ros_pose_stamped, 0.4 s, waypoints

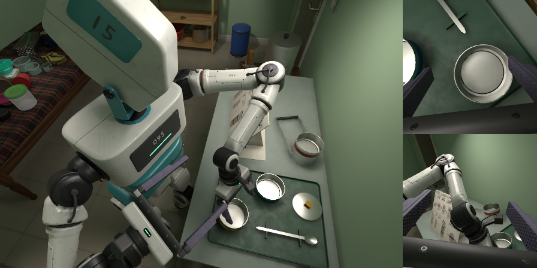R 345 -64 1274, 20 98 -7, 91 -21 -35, 128. L 423 64 936, 34 -4 -94, -14 -99 0, 128. Base. Camera 470 -227 1732, -36 49 -79, 83 56 -3
right_pose: {position: {x: 0.3455, y: -0.0637, z: 1.2745}, orientation: {x: -0.640, y: -0.354, z: -0.442, w: 0.519}}
right_gripper: {position: 0.1280}
left_pose: {position: {x: 0.4229, y: 0.0642, z: 0.9365}, orientation: {x: 0.982, y: -0.068, z: 0.176, w: 0.010}}
left_gripper: {position: 0.1276}
base: {forward: 0.0000, left: 0.0000, turn_left: 0.000}

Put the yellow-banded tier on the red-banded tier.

right_pose: {position: {x: 0.3453, y: -0.0634, z: 1.2746}, orientation: {x: -0.640, y: -0.354, z: -0.442, w: 0.519}}
left_pose: {position: {x: 0.4114, y: 0.0435, z: 0.9317}, orientation: {x: 0.980, y: -0.091, z: 0.174, w: 0.019}}
